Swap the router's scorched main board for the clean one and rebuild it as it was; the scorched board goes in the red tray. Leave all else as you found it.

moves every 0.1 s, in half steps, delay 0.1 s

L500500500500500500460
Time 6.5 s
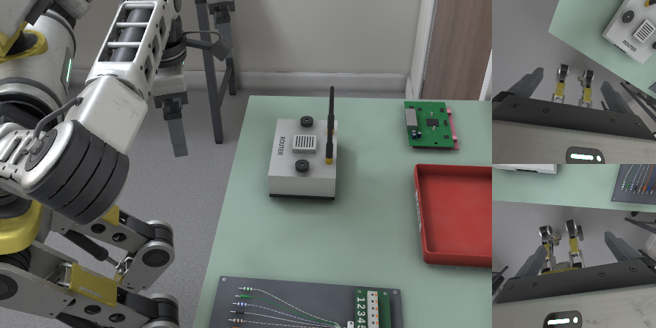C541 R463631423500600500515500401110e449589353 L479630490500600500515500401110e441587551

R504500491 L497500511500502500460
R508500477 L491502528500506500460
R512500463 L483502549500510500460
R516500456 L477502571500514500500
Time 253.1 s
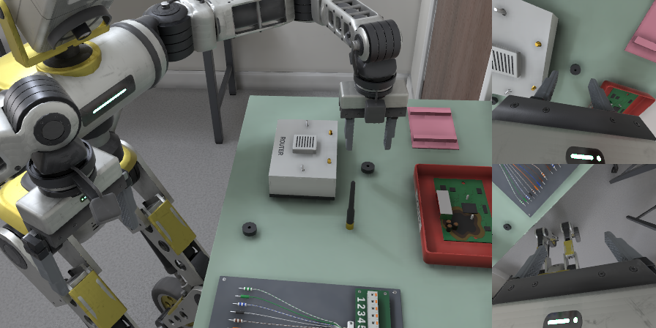C541 R443631361500600500443500418110e382595327 L544668447500600501600500503058e523623515

L502538499499444498500
L501526502499464498500
L498514501500478500500
L500506500500488500500
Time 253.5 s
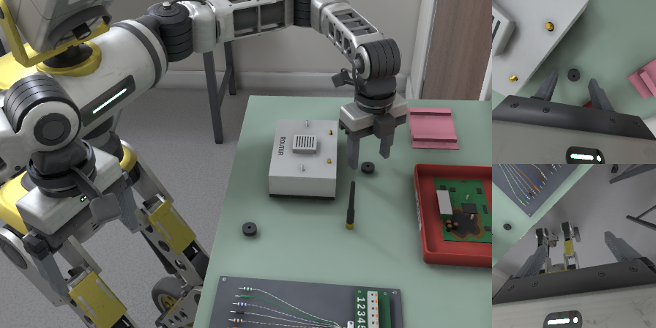C541 R443631361500600500443500418110e382595327 L545675448500600500591500540058e523626516

L500504500500494500500
L500502500
hold
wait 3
L500512500500500500480
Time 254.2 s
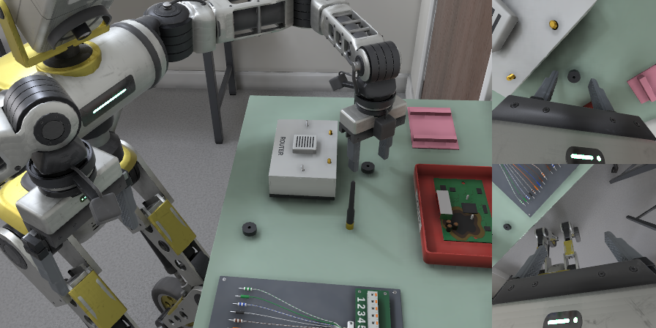C541 R443631361500600500443500418110e382595327 L545676447500600500590500544058e523626516

L500522500
L500522500
L500516500
L500510500
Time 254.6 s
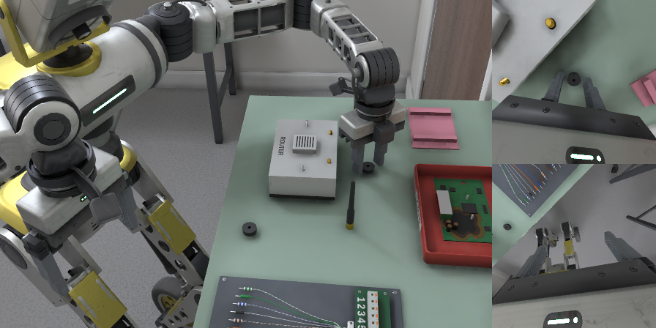C541 R443631361500600500443500418110e382595327 L545680447500600500590500544038e523627516

hold
hold
hold
L500500500500500500481
hold
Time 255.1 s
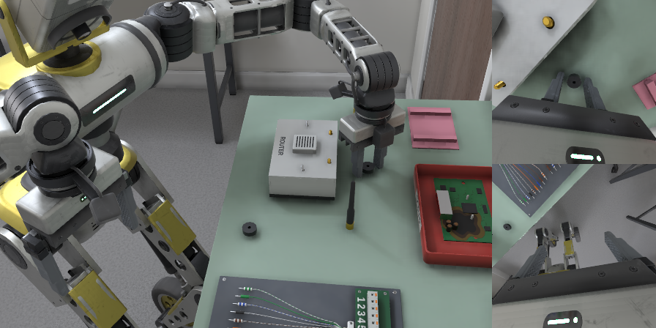C541 R443631361500600500443500418110e382595327 L545681447500600500590500544038e523628516

hold
hold
L500488500
L500470500500500500492
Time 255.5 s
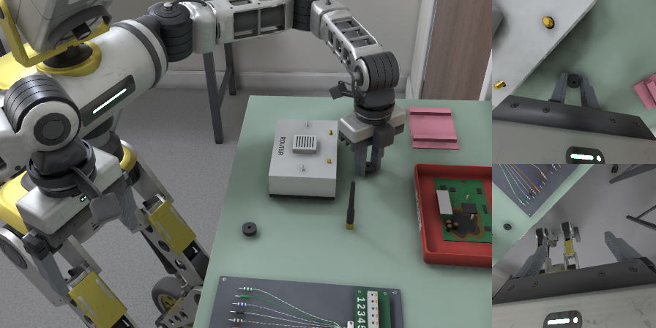C541 R443631361500600500443500418110e382595327 L545680447500600500590500544025e523627516

L495448504500490500500
L486430510500474500500
L476434517500450500500e495472518
L464456525500424500500
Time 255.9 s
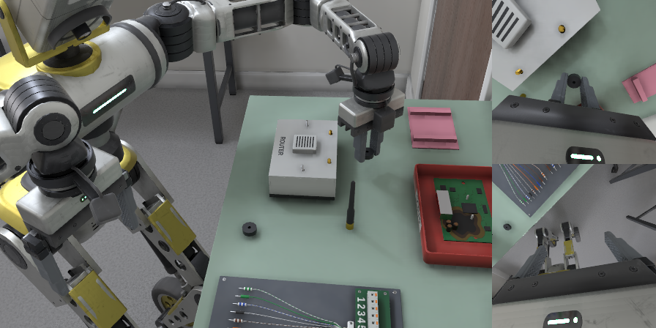C541 R443631361500600500443500418110e382595327 L543668449500600500582500557025e522623518

L457476531501410502500
L454486534501404502500
L454488534500404500500
L454488534500404500500
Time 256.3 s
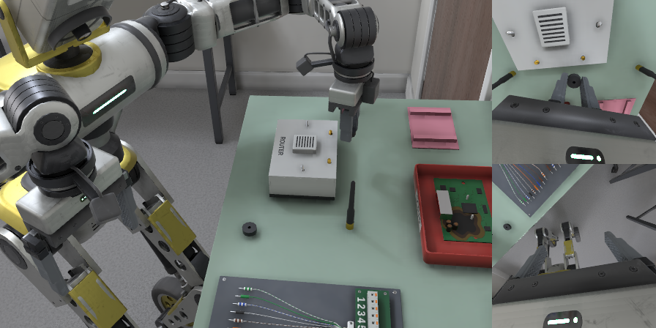C541 R443631361500600500443500418110e382595327 L534663455500600500537500593025e519622524

L456488534501404502500
L455488532499404502500
L457490531500404500500
L462494528500408500500
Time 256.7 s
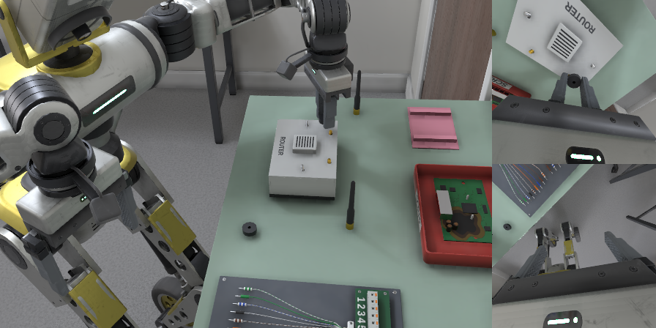C541 R443631361500600500443500418110e382595327 L523660463500600500457500590025e512621534

L471500521501422502500
L481506514501442502500
L492510507500462500500
L499510502500478500500
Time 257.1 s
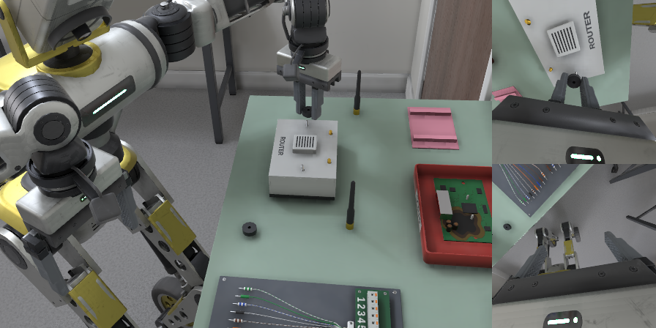C541 R443631361500600500443500418110e382595327 L518660467500600500419500559025e510621537

L500506500500486500500
L500504500500492500500
L500502500500496500500
L500502500
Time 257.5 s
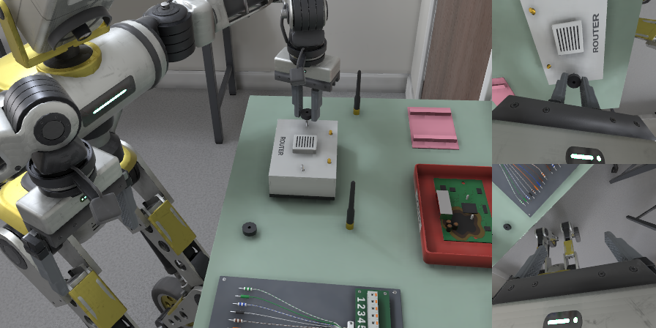C541 R443631361500600500443500418110e382595327 L517662468500600500412500548025e509621538

hold
hold
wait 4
L500504500
L500508500
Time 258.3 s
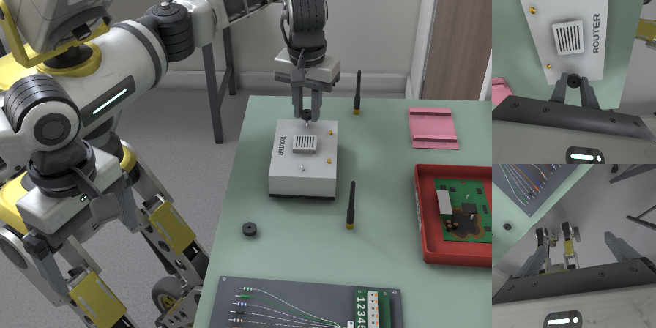C541 R443631361500600500443500418110e382595327 L517662468500600500412500548025e509621538

L499512502
L500512500
L500512500
L500510500
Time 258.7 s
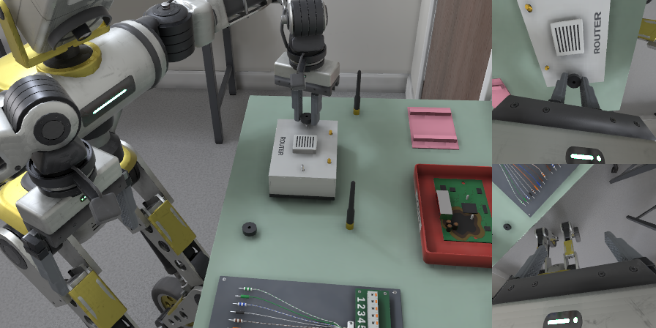C541 R443631361500600500443500418110e382595327 L517665468500600500412500548025e509622538

L500506500
hold
hold
L500502500500544500500
L500502500500590500500e498496501
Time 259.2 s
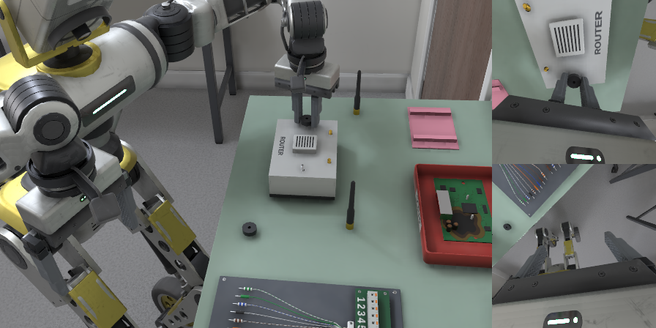C541 R443631361500600500443500418110e382595327 L517665468500600500412500548025e509622538

L500502500500606500500
L500502500500606500500
L500502500500606500500
L500502500500606500500
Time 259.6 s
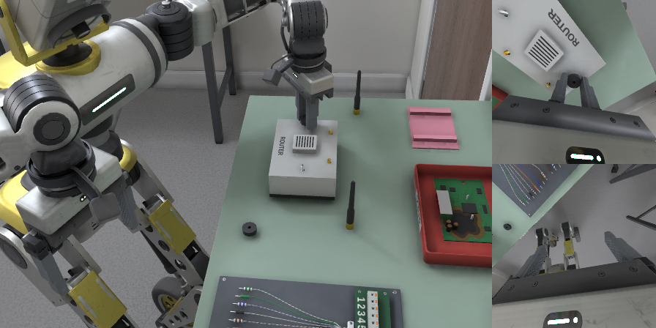C541 R443631361500600500443500418110e382595327 L517665468500600500467500594025e508621538

L500502500500606500500
L499502498500606500500
L499502498500606500500
L499502498500606500500
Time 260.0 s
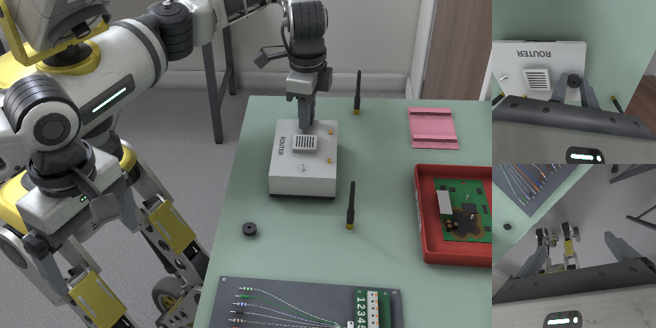C541 R443631361500600500443500418110e382595327 L517665468500600500545500589025e509622538

Re501500502 L499502498500606500500e500494500
L499502498500606500500
L499502498500606500500
L499502498499606498500
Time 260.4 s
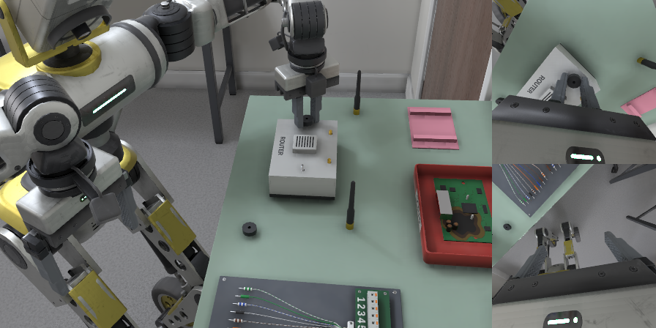C541 R443631361500600500443500418110e382595327 L517665468500600500598500520025e509621538

L499502498499606498500
L499502498500606500500
L499502498500606500500
L499502498500606500500
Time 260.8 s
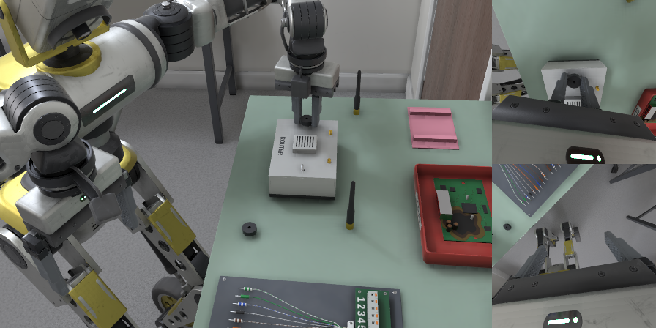C541 R443631361500600500443500418110e382595327 L517665468500600500582500443025e509622538

L499502498500606500500
L499502498499606498500
L500502500499606498500
Re498500501 L500502500500606500500e499494502
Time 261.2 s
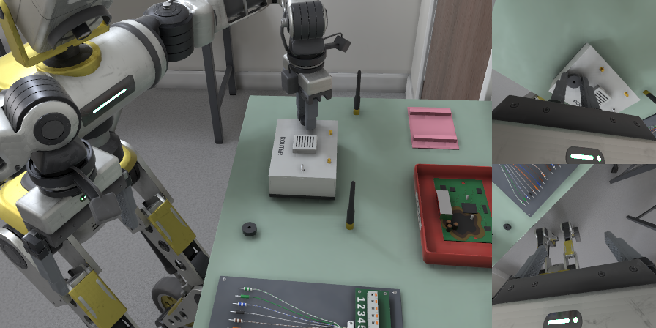C541 R443631361500600500443500418110e382595327 L517666468500600500516500401025e508622538

L500502500500606500500
L499502498500606500500
L500502500500606500500
L500502500500600500500
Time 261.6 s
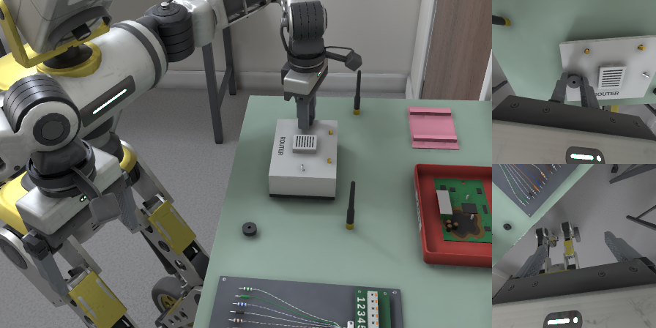C541 R443631361500600500443500418110e382595327 L517666468500600500440500420025e508622539

L500502500500562500500
hold
hold
L500502500500500500500
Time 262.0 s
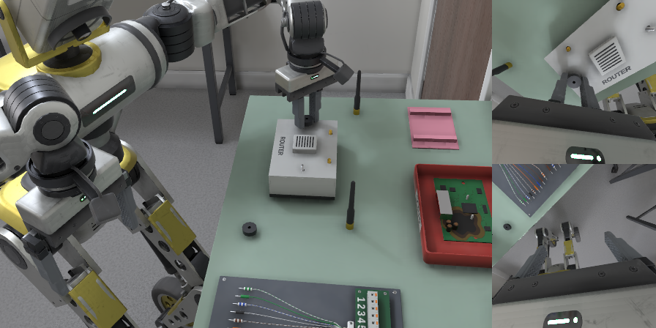C541 R443631361500600500443500418110e382595327 L517666468500600500415500448025e508622539

hold
L500502500500500500510
hold
hold
hold
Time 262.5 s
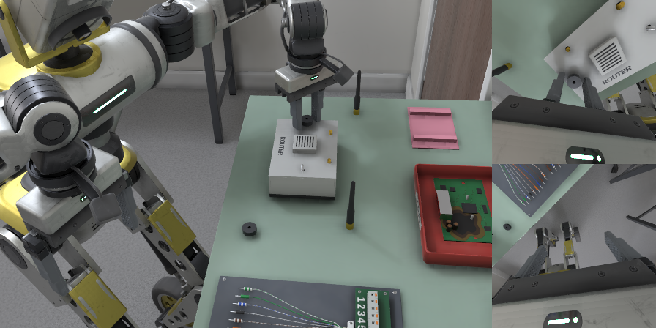C541 R443631361500600500443500418110e382595327 L517666468500600500414500448035e508622539

L500500500500492500500
L500500500500454500500
L500500500500414500500
L500500500500398500500
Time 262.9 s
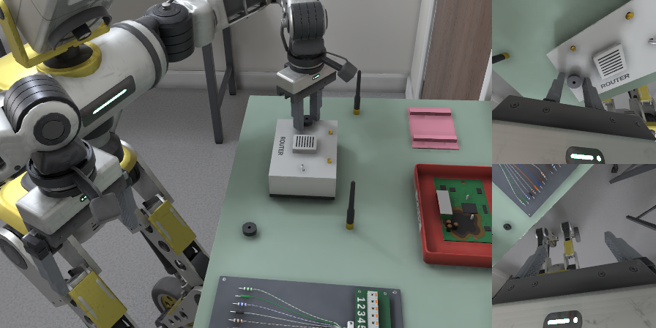C541 R443631361500600500443500418110e382595327 L517666468500600500429500429035e508622539

L500500500500396500500
L500500500500394500500
L500500500500394500500
L500500500500394500500e502496499
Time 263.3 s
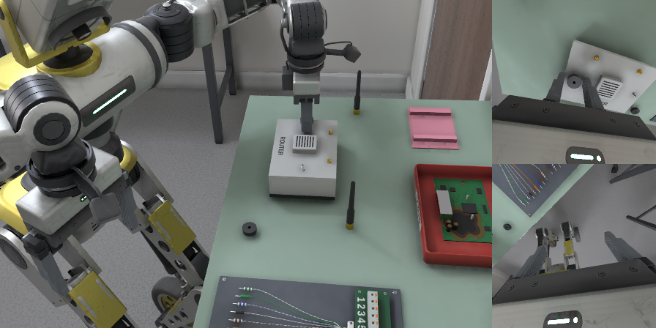C541 R443631361500600500443500418110e382595327 L517666468500600500512500401035e508622538

L500500500500394500500
L500500500498394501500
L500500500498394501500
L500500500500394500500
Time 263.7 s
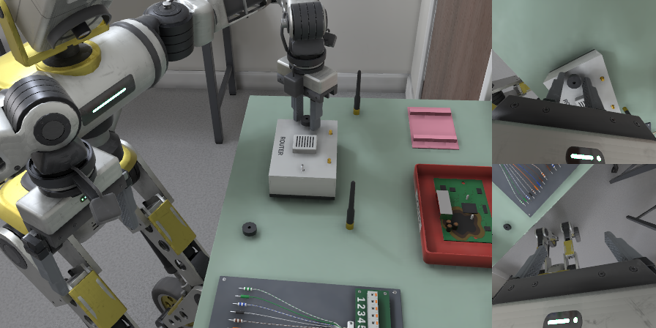C541 R443631361500600500443500418110e381595327 L517666468500600500580500440035e508622539

L499500498500396500500
L500500500500396500500
L500500500500394500500
Re501500502 L500500500500394500500e500492500
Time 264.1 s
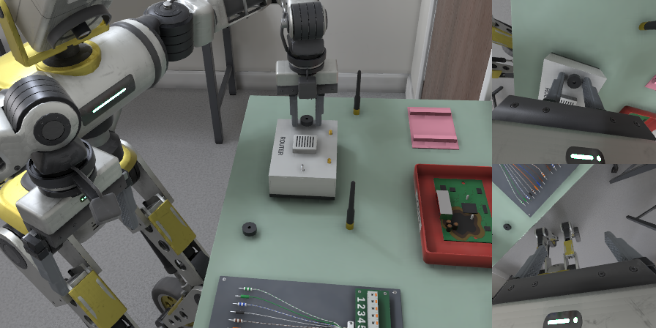C541 R443631361500600500443500418110e381595327 L517666468500600500599500516035e509622538

L500500500500394500500
L500498500500394500500
L500500500500394500500
L500500500500394500500
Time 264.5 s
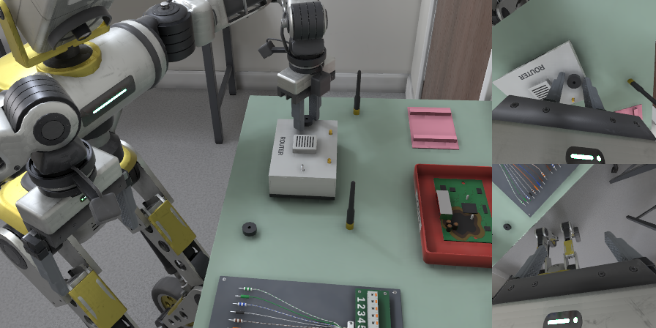C541 R443631361500600500443500418110e381595327 L517666468500600500565500576035e508621538

L500500500500394500500
L500500500500394500500
L500500500500396500500
L500500500500396500500
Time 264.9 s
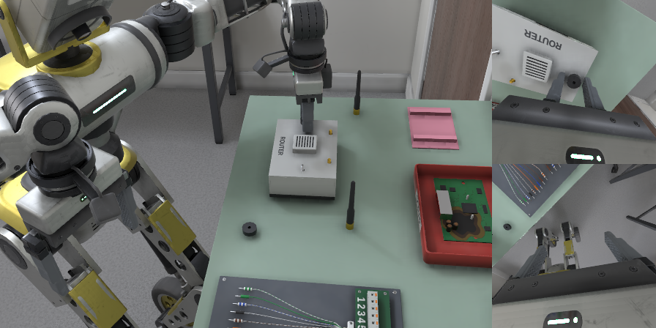C541 R443631361500600500443500418110e381595327 L517666468500600500490500600035e509622538

L500500500500394500500
L500500500500394500500
L500498500500402500500
L500500500500438500500
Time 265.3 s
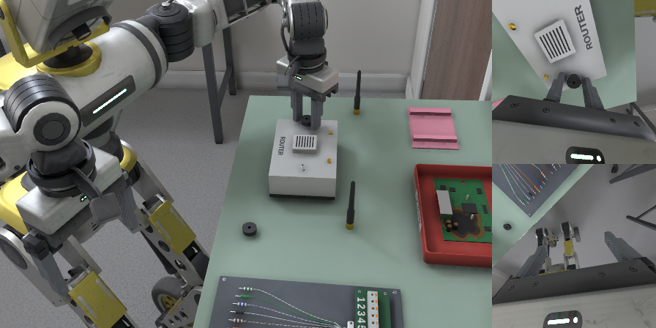C541 R443631361500600500443500418110e381595327 L517666468500600500422500563035e509622538

hold
L500500500
hold
L500500500500500500485
hold
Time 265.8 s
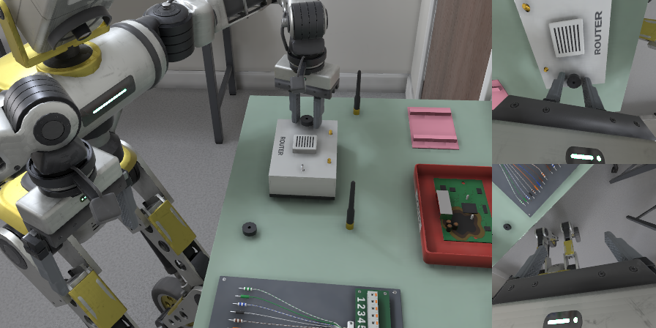C541 R443631361500600500443500418110e381595327 L517666468500600500412500548035e509622538

hold
L500500500500500500492
L500500500500508500500
Re500500500 L500500500500546500500e499492502
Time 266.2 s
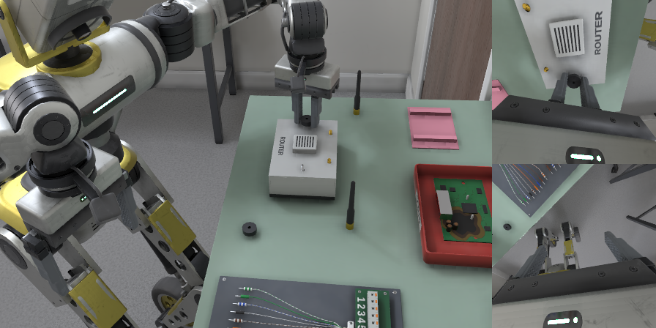C541 R443631361500600500443500418110e381595327 L517666468500600500412500548025e509622538

L500500500500584500500
L500500500500602500500
L500500500500606500500
L500500500500606500500
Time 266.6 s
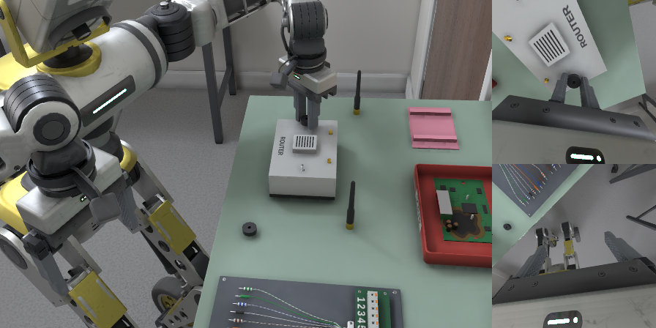C541 R443631361500600500443500418110e381595327 L517666468500600500449500586025e508621538

L500500500500606500500
L500500500500606500500
L500500500500606500500
L500500500500606500500
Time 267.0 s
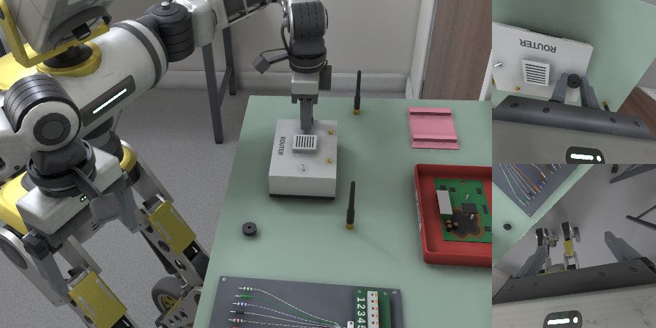C541 R443631361500600500443500418110e381595327 L517666468500600500536500593025e509622538

L500500500500604500500
L500500500500604500500
L500500500500606500500
L500500500500606500500e502496499
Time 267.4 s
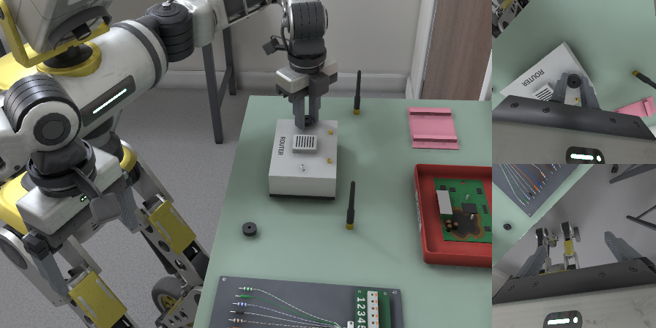C541 R443631361500600500443500418110e381595327 L517666468500600500592500539025e509622538

Re503506497 L500500500500606500500
L500500500500606500500
L500500500500606500500
L500502500500606500500e501496502
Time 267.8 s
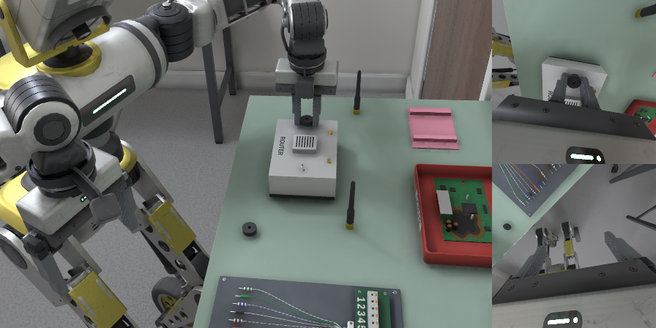C541 R443631361500600500443500418110e382595327 L517666468500600500592500461025e509622538

L500502500500606500500
L500502500500606500500
L500502500500606500500
L500502500500606500500
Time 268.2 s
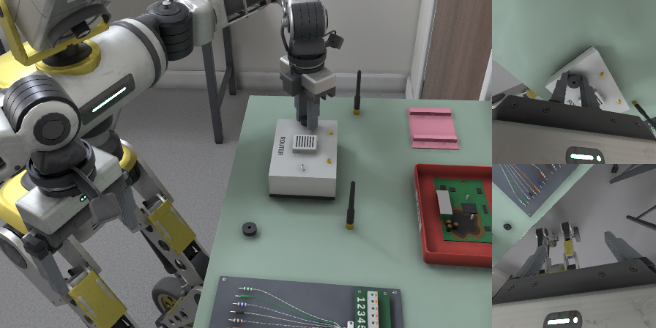C541 R443631361500600500443500418110e382595327 L517666468500600500545500410025e508622538

L500502500500606500500
L500502500500606500500
L500502500500606500500
L500502500500606500500
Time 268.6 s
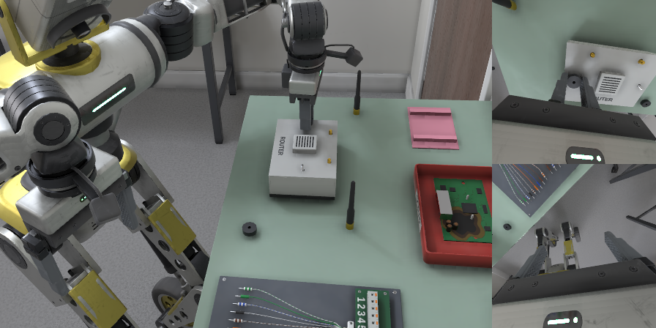C541 R443631361500600500443500418110e382595327 L517666468500600500457500410025e509622538

L500502500500598500500
L500502500500562500500
hold
hold
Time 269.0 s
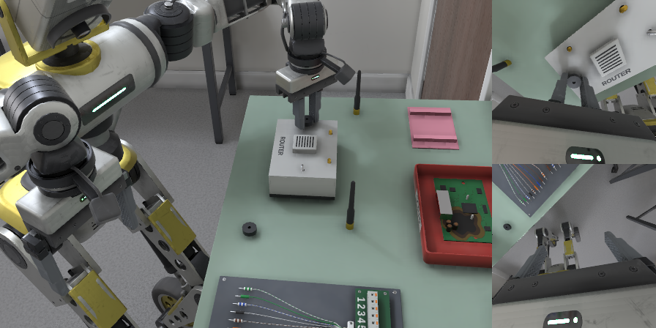C541 R443631361500600500443500418110e382595327 L517666468500600500415500448025e509623538

hold
L500502500500500500511
hold
hold
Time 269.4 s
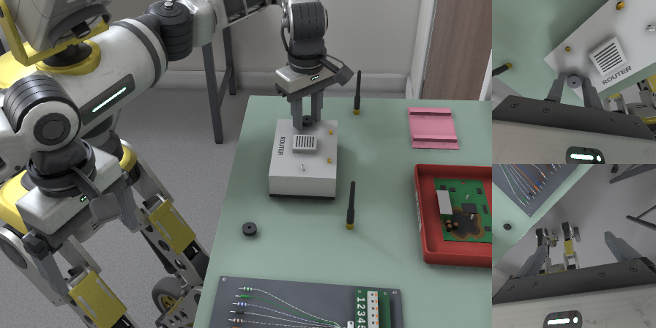C541 R443631361500600500443500418110e382595327 L517666468500600500414500448036e509623538

hold
L500500500500474500500
L500500500500432500500
L500498500500404500500
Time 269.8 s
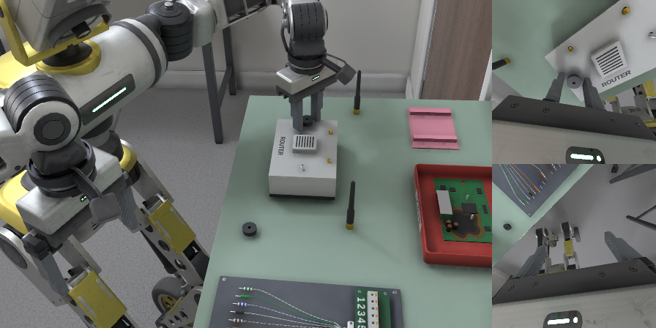C541 R443631361500600500443500418110e382595327 L517666468500600500423500436036e509623538

L500498500500396500500
L500500500500394500500
L500502500500394500500
L500500500500394500500
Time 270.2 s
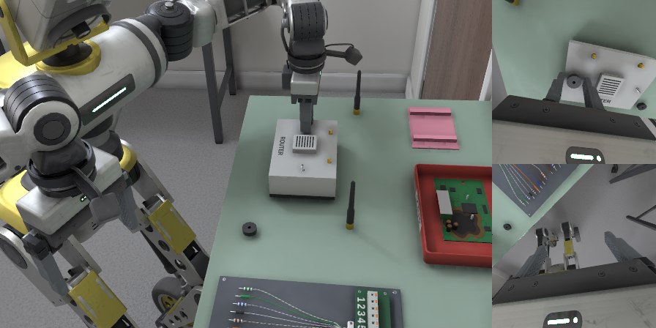C541 R443631361500600500443500418110e382595327 L517666468500600500492500400036e509623538

L500500500500394500500
L500500500500394500500
L500500500499396498500
L500500500499396498500
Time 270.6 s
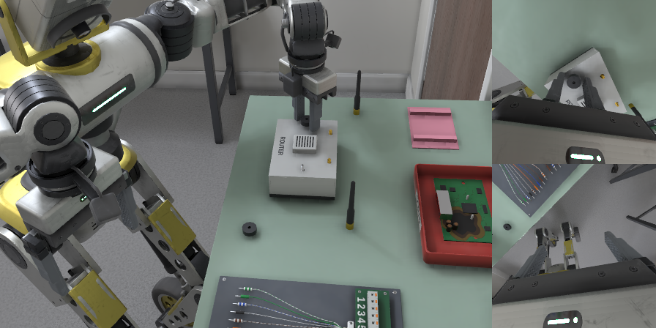C541 R443631361500600500443500418110e382595327 L517666468500600500566500425036e509623538

L500500500498394501500
L500500500498394501500e501494502
L500500500500394500500
L500500500500394500500
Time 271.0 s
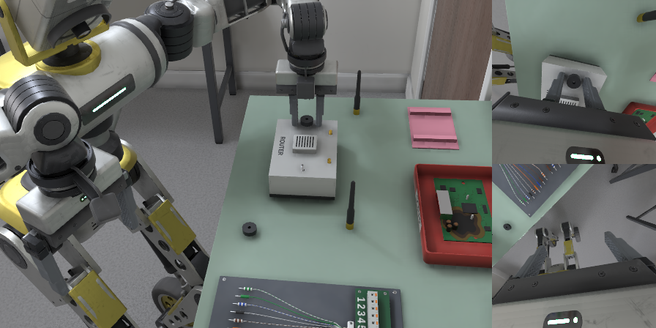C541 R443631361500600500443500418110e382595327 L517666468500600500600500506036e509623538

L500500500500394500500
L500500500500394500500
L500500500500394500500
L500500500500394500500
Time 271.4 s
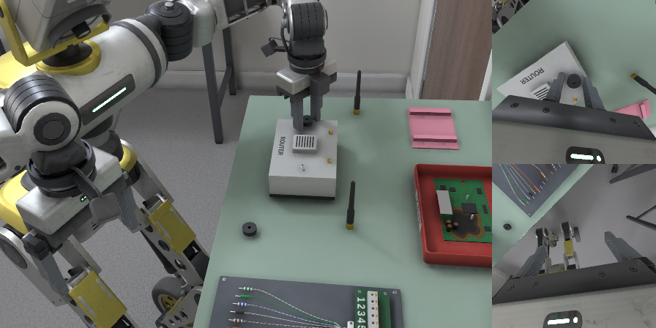C541 R443631361500600500443500418110e382595327 L517666468500600500565500576036e509623538

L500500500500396500500
L500500500500396500500
L500500500500394500500e501492504
L500500500498394501500
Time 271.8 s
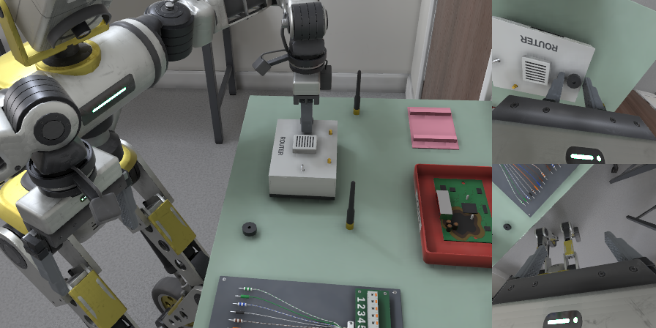C541 R443631361500600500443500418110e382595327 L517666468500600500501500600036e509623538

L500500500498394501500
L498500501500394500500
L499500498500394500500
L499500498500418500500
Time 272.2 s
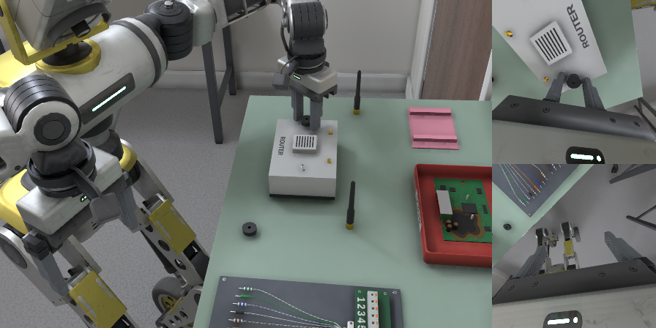C541 R443631361500600500443500418110e382595327 L517666468500600500422500562036e508622539

L500500500501462502500
hold
L500500500500500500500
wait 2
L500500500500500500484
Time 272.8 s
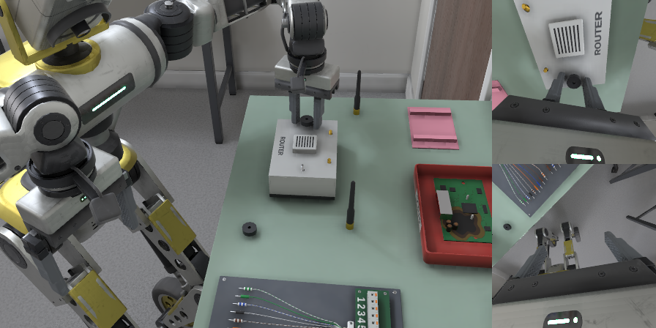C541 R443631361500600500443500418110e382595327 L517666468500600500412500548036e508622538

hold
hold
hold
L500500500500524500500
